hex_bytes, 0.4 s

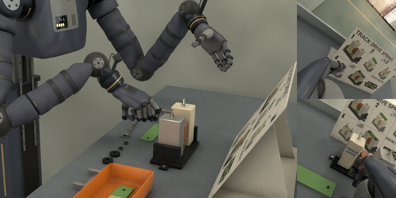R -3 519 1333, 17 97 17, 93 -10 -35, 29, tips 16 16 107, 16 78 108, 6 43 74, -10 40 66, -21 40 59. L 200 320 1406, -21 33 -92, -90 -44 5, 96, tips 15 12 123, 21 -106 124, 4 -106 125, -13 -107 122, -28 -104 102. Base. Camera 585, 1 32 95, 100 -3 0

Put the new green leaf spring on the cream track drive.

AA6890920920963832B20800800800800800800800800800800800800800800800800800800800800800000800800800800800800800800800800800800800800800800800800
